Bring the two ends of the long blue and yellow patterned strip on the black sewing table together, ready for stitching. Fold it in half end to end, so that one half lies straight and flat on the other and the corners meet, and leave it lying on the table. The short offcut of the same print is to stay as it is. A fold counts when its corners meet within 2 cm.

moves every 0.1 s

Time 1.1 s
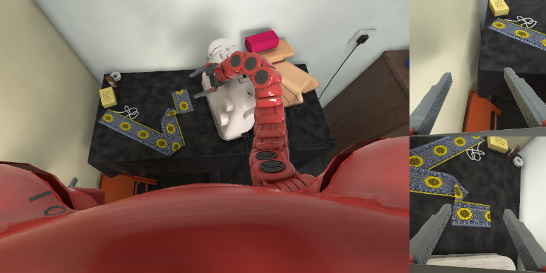C567 R485660377428568514481462590080e549626322 L367672278480556580597499524080e425643205

R501499499 L501499499
L508499508499502500500
L520500521497506499500
L534502538495510499500
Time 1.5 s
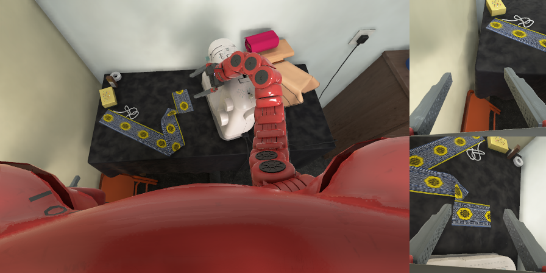C567 R485660377428568514481462590080e549626322 L370672282483558580598499521080e425643206

L546504551493514498500
R500499499 L554505559492516498500
L558506564492517498496
L560508565493518498500e484498535
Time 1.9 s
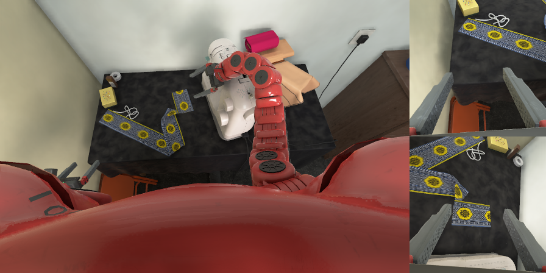C567 R485660377428568514481462590080e549626322 L385674299497565576600498506076e423642213

L561509567494518499492
L561511567494518499500
L561513566494518499491
L561516566495518499500
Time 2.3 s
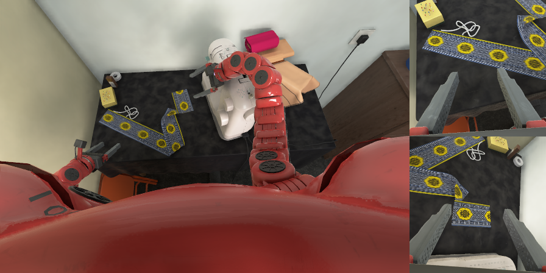C567 R485660377428568514481462590080e549626322 L403678320511570571599497487059e418642226

L561518566495518499489e488508563
L561519566496517499500e492508567
L561520565496517500490
L560522564497517501500
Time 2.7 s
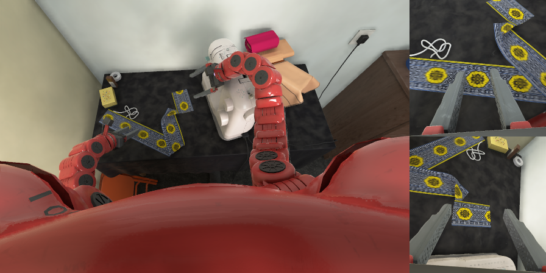C567 R485660377428568514481462590080e549626321 L421685340524573564595495470038e415645245

L560523564498517501494
L559527563499517502500
L558528562499517502500
L554528558500516503500
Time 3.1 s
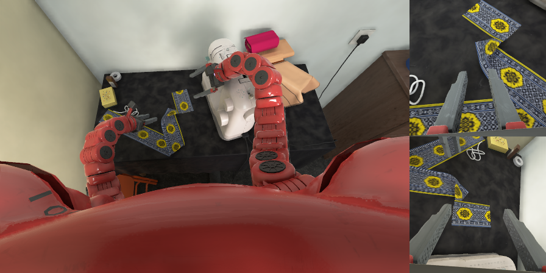C567 R485660377428568514481462590080e549626321 L436692357534573559589495455032e418648267

L550528552501514503500
L543525546502512504500
L537524538502510504500
L527518528502507504500
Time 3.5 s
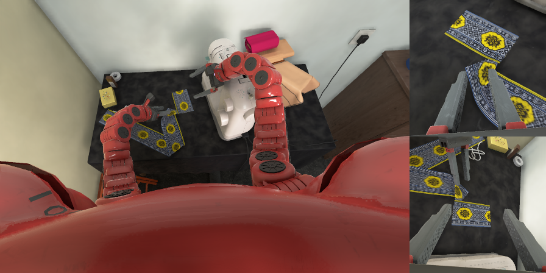C567 R485660376428568514481462590080e549626321 L450701373540574554581498442032e426649285

L517511516
hold
hold
hold
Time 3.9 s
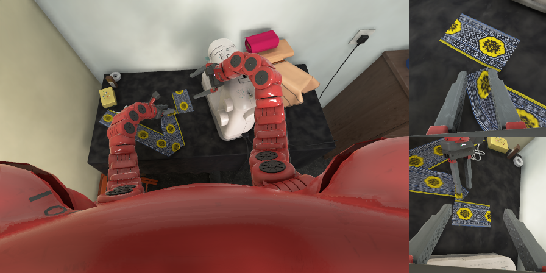C567 R485660376428568514481462590080e549626321 L453703376540574554580500440032e430650289

hold
hold
hold
hold
L500498499
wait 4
L501500500
L502502501
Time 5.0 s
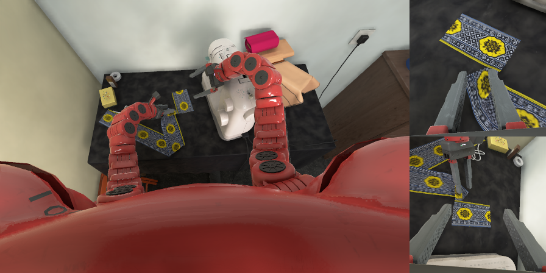C567 R485660376428568514481462590080e549626321 L453703376540574554580500440032e430650289

L503504502
L503505502500501500500
L503505502
L503505502
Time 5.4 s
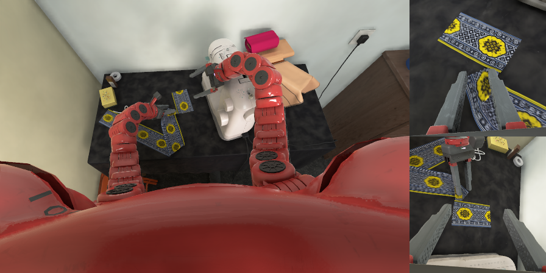C567 R485660376428568514481462590080e549626321 L454705377540574553580500440032e430650290

L502505501
L502505501
L501505500
L501505500
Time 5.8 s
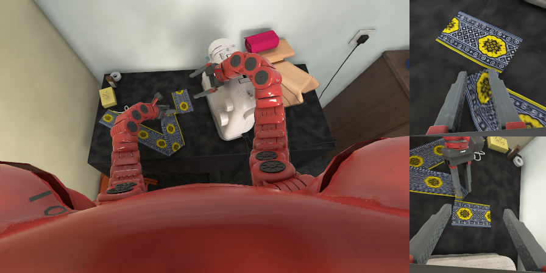C567 R485660376428568514481462590080e549626321 L455707378541574553580500439032e431650291

L500506499
L500506499
L500505499
L500505499
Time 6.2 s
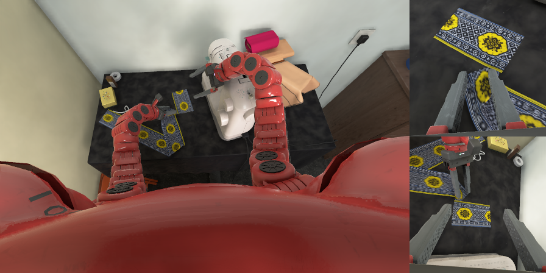C567 R485660376428568514481462590080e549626321 L455709378541574553580500439032e432651292

L500505499
L500505499500500500497
L500506499
L500499499
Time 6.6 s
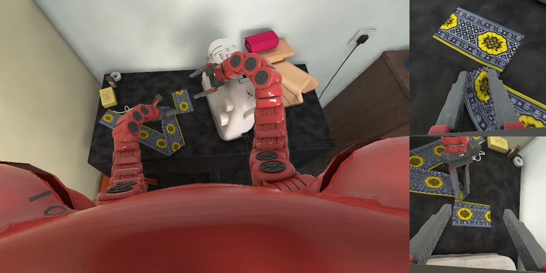C567 R485660377428568514481462590080e549626322 L455710378541574554580499439029e432651292

hold
hold
hold
hold
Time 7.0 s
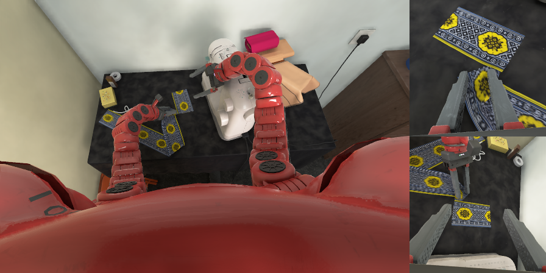C567 R485660376428568514481462590080e549626321 L455710378541574553580499439029e432651292

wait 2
L500500499
L500501499
L500502499
L500502499500500500494
hold
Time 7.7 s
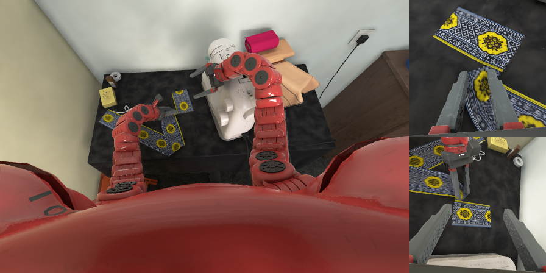C567 R485660376428568514481462590080e549626321 L455710378541574554580500440029e432651292

L500501499500500500490
L499502499501500500500
L499502499501500500490
L499502499501500500490
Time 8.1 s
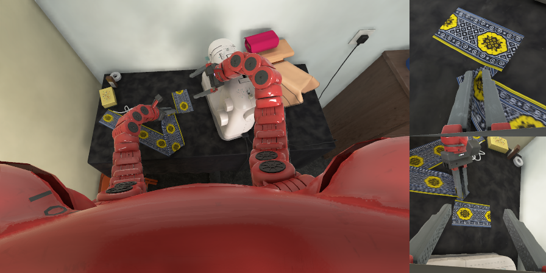C567 R485660377428568514481462590080e549626321 L455710378542573554580500439009e432652292

L499501499501500500497
hold
L499502499501500500500
hold
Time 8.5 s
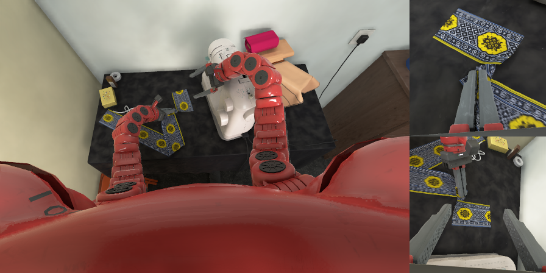C567 R485660377428568514481462590080e549626321 L455710378542572555579500439003e432652291

L499502499501500499495
hold
L499501499
hold
